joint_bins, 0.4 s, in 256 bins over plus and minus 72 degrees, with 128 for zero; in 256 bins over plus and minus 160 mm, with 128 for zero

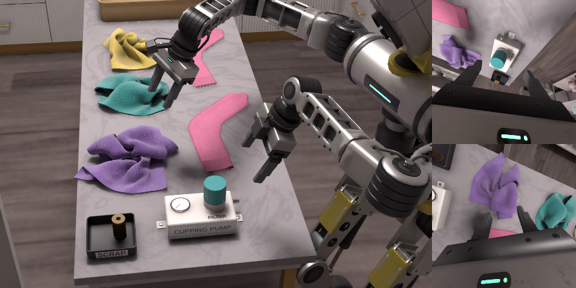R joints 99 67 -87 106 -103 86 23, 494 -344 1015, 39 -10 -91, 23 -95 21, 54. L joints 103 20 -88 113 -97 78 -95, 402 -32 1017, 33 -24 -91, 21 96 -18, 91. Torso joints 379. Base. Camera 948 860 1902, -35 -69 -63, -90 43 2

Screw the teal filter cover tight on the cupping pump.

done
